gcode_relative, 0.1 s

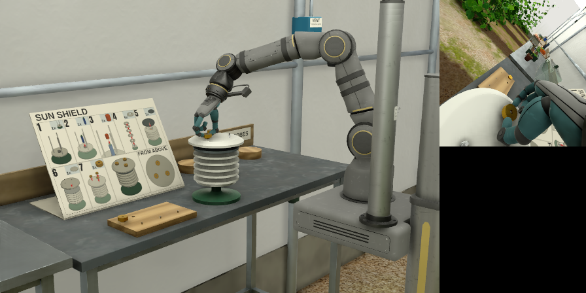R 430 254 1028, 0 0 -100, 2 100 0, 14, tips 14 21 91, 14 57 91, 5 37 62. Base. Camera -687 1350 1355, 68 -70 -22, -72 -70 0

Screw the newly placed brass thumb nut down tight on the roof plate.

G91 G1 X0.1 Y0.2 Z0.3 A0.0 B0.1 C1.6 S11.3
M100 (thumb) 0.1 -2.3 0.1
M100 (index) 0.1 -1.4 0.0
